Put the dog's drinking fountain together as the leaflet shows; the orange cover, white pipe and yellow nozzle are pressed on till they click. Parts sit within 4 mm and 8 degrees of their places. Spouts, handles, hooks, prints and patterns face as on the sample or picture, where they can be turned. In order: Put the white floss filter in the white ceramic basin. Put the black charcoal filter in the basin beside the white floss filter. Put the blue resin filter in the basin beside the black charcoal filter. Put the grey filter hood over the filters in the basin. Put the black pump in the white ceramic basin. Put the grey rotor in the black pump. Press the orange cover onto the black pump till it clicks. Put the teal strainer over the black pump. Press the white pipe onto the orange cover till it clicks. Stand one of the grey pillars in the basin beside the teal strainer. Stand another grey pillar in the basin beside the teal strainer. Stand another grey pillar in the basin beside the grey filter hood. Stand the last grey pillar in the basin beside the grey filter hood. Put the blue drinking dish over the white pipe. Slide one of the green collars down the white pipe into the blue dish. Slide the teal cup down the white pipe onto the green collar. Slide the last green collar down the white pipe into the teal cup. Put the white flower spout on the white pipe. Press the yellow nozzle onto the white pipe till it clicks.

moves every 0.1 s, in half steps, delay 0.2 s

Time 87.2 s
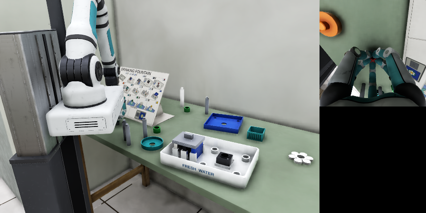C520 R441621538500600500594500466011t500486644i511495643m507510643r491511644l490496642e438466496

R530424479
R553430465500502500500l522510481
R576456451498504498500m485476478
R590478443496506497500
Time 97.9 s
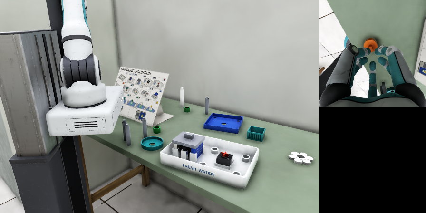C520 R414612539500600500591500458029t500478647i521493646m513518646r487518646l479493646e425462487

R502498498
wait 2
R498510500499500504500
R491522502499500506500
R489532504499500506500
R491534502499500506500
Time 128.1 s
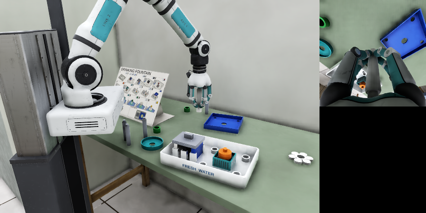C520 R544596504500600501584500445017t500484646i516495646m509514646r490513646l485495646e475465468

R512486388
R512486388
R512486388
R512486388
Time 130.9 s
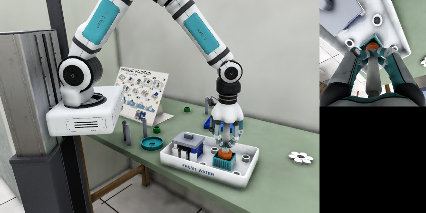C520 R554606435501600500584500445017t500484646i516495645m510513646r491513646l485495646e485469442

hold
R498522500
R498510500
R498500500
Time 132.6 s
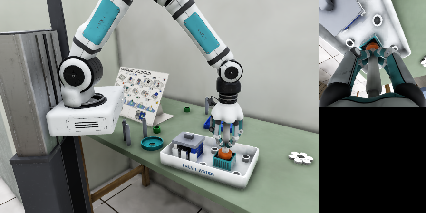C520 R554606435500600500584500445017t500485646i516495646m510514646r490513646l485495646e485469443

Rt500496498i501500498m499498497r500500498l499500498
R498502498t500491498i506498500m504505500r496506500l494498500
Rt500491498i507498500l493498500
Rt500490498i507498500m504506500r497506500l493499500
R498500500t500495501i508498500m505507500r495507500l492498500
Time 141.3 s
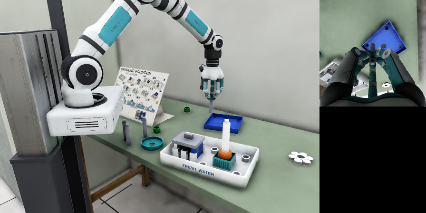C520 R561593520500600501584500445013t500486645i513496646m508511646r492512646l486496646e486475477

R492494397
R493496405
R494496424
R496496446
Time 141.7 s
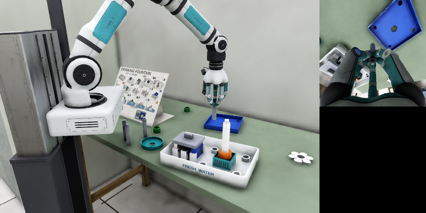C520 R560592501500600501584500445013t500486645i513496646m508511646r492512646l486496646e483470469

R498496469
R499498486
hold
hold
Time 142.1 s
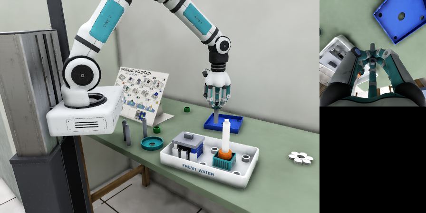C520 R559592491500600501584500445013t500486645i513496646m508511646r492512646l486496646e481468464

hold
B501497500
B504488500
B507474500
B511460500
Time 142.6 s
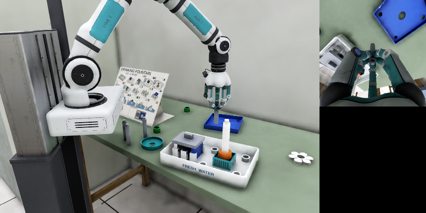C520 R559592491500600500584500445013t500486645i513496646m508511646r492512646l486496646e482468464

B514450499
B516444499
B516441499
B516441500
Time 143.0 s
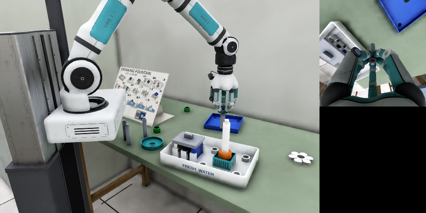C520 R565592472500600500584500445013t500486645i513496646m508511646r492512646l486496646e488468442

B515446500
B513453499
B510464499
B507476500
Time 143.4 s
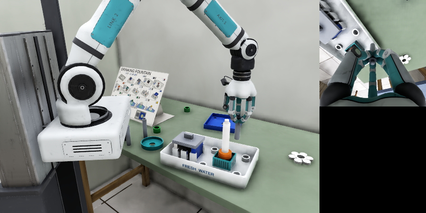C520 R571592450500600501584500445013t500486645i513496646m508511646r492512646l486496646e493468424

B503490500
Rt500524483i465511469m479471472r521470470l534511470
hold
hold
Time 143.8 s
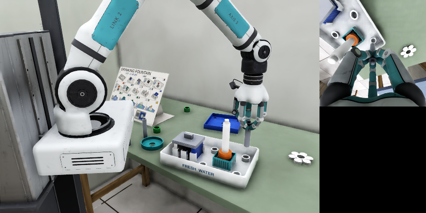C520 R575592438500600501583500445013t500486645i513496646m508511646r492512646l486496646e496468413

hold
hold
hold
hold
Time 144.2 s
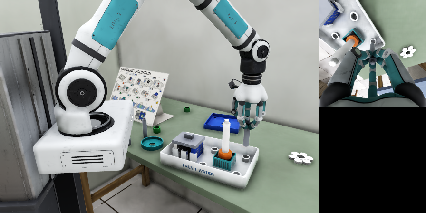C520 R574592439500600500583500445013t500486645i513496646m508511646r491512646l486496646e496468413

R498514498
R500528498
R500532498498500500500
R498524500
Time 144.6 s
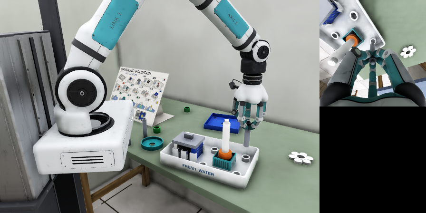C520 R574594439500600500583500445013t500486645i513496646m508511646r491512646l486496646e498469413

R498512500
R498502498
hold
hold
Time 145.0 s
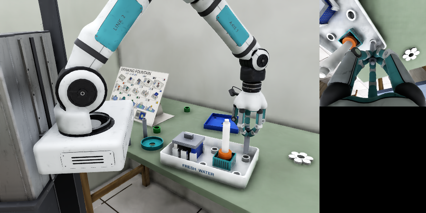C520 R575599439500600499583500445013t500486645i513496646m508511646r491512646l486496646e500471414

R498512498502500498500
R498524498
R498528498
R498522500
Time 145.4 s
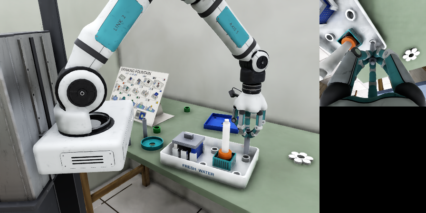C520 R575601439501600500584499445013t500486645i513496646m508511646r491512646l486496646e500471414

R498520500
R496518497
hold
R498500498
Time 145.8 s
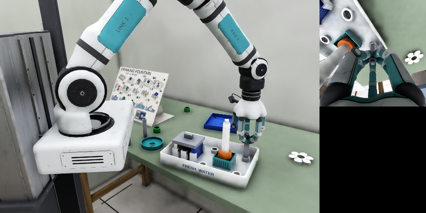C520 R575606439501600500583500445013t500486645i513496646m508511646r491512646l486496646e503473415

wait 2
Rt500494499i500500498m501502499r500500498l499500498
Rt500491498i507498500m504506500r496506500l493498500
Rt500491498
Rt500489499i507499500m504506500r496506500l493498500
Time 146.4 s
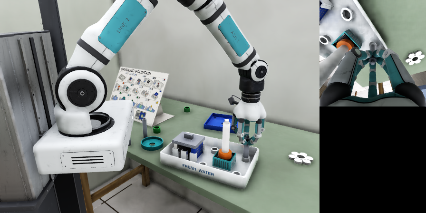C520 R575607439501600500583499445013t500485645i513495646m508511646r491512646l486495646e504474415

Rt500496501i508498500m505507500r495507500l492498500
Rt500499503i505498501m503504501r497504501l496499501
Rt500502503i502499501r499502501
Rt500502502m500500501l501500501
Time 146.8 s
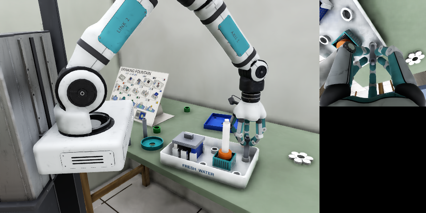C520 R575607439501600500583499445033t500473644i522493646m514519645r486519645l477493645e504474415

hold
hold
hold
R498476498r500499500
R496450499
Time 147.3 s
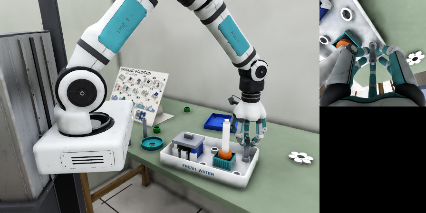C520 R575607439501600500583499445034t500476646i523492647m514520647r486520646l477493646e504474415

R491422506
R480412519
R461434544
R439468566
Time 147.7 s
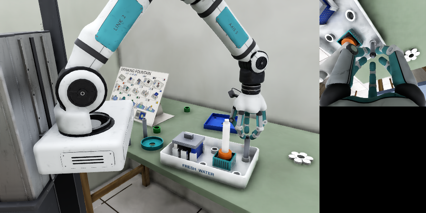C520 R574598440501600500583499445033t500476646i523492647m514520646r486519646l477493646e499470414

R422492569
R410502559
R400508545
R397510538
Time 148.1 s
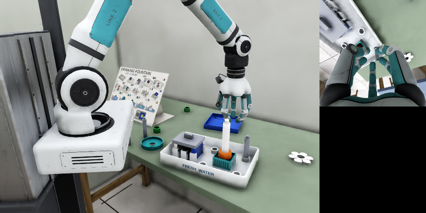C520 R560589454501600500583499445033t500476646i523492647m514520646r486519646l477493646e486463417

R394510534
R395508532
R395508530
R393508527
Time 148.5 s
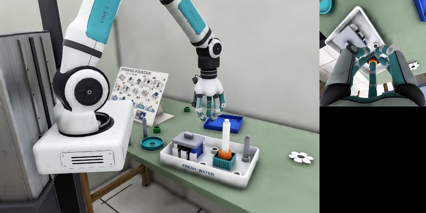C520 R541591461501600500583499445033t500476646i523492647m514520646r486519646l477493646e478460418

R393508527
R394508525
R394510525
R394510525
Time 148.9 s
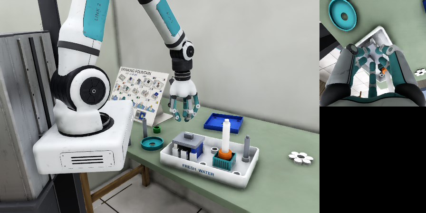C520 R516594469502600500583499445033t500476646i523492647m514520646r486519646l477493646e466457417

R394508525
R392508523
R392510523
R394510523499500504500
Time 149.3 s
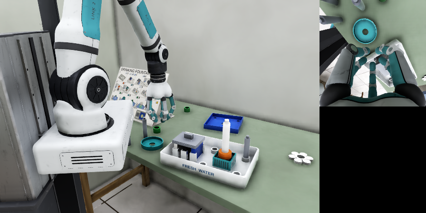C520 R496596474502600500583498445033t500476646i523492647m514520646r486519646l477493646e460456416

R400508522
R409508520m500499500
R432506514
R456502508
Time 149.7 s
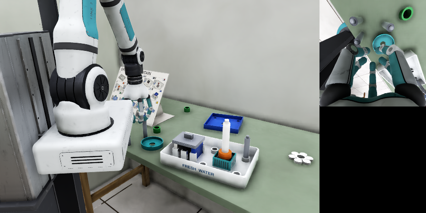C520 R473598479501600499584499445033t500476646i523492647m514520646r486519646l477493646e455455418

R479500504
hold
hold
hold
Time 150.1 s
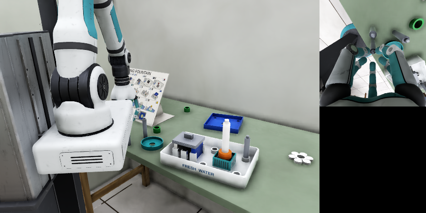C520 R462599481501600500583499445032t500476646i523492647m514519646r486519646l477493646e452456420

hold
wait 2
R502500498
hold
hold
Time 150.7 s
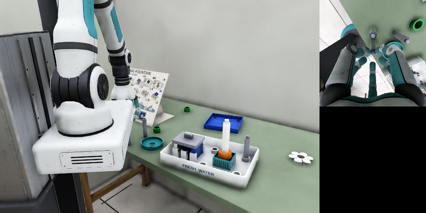C520 R462599481500600500584500445032t500476646i523492647m514519646r486519646l477493646e452456420

hold
R500510498
R500522498
R502532498
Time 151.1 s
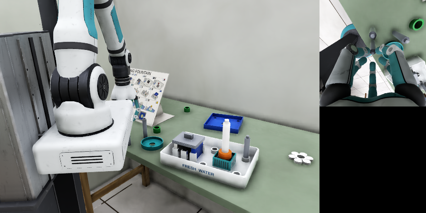C520 R463599481500600500584500445032t500476646i523492647m514519646r486519646l477493646e453456420

R502536500
R500530500502500500500
R500520498
R501510496
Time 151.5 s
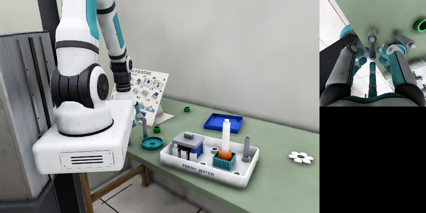C520 R463606482500600499583500445032t500476646i523492647m514519646r486519646l477493646e454458426

R500502498
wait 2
Rt500503500i496501500m498498500r502498500l503501500
Rt500507500i493502500m496495500r504495500l506502500
Rt500510500i490503500m494492500r506492500l509503500
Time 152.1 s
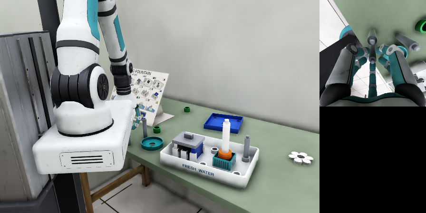C520 R463608482500600500584500445032t500476646i523492647m514519646r486519646l477493646e454459429

Rt500511500i489504500m493491500r507491500l511503500
Rt500503498i494502497m496496497r503496497l505502497
Rt500511493i483506489m489486489r510486489l516505490
Rt500521484i471510475m482475476r518475476l528509477
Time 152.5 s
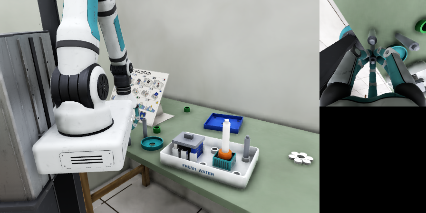C520 R463608482500600500584500445017t500484647i515495648m510513647r490514647l484495647e454459429

Rt500525482i466511470m479471471r521471471l534511472
R500488498m480472472r521472472l533511472
R500466498i467510472m481472473l532511473
R503440494
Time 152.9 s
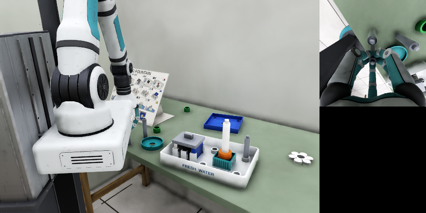C520 R463608482500600500584500445013t500486645i513496645m508512645r491512645l486495645e454458428

R510416490
R528410481
R549420464
R568444451
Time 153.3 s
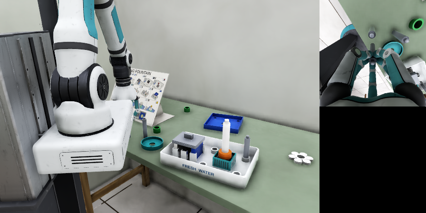C520 R464597481500600501584500445013t500486645i513496645m508512645r491512645l486495645e452455417

R581470444
R588490439
R591498435
R589502435
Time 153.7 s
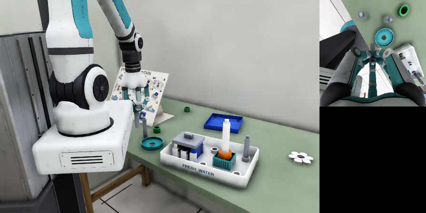C520 R479584470499600501583501445013t500486645i513496645m508512645r491512645l486495645e450453400

R589502435
R589500437
R591500437
R591502435
